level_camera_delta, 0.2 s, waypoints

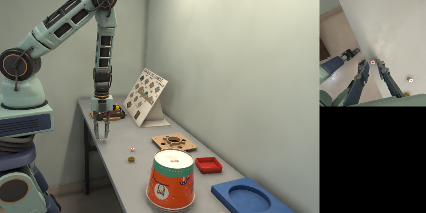R -239 498 1066, 0 100 0, 95 0 30, 28. Base. Camera 543, 2 31 95, 100 -7 0

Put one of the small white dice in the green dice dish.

R500513500500503500482 B500500500
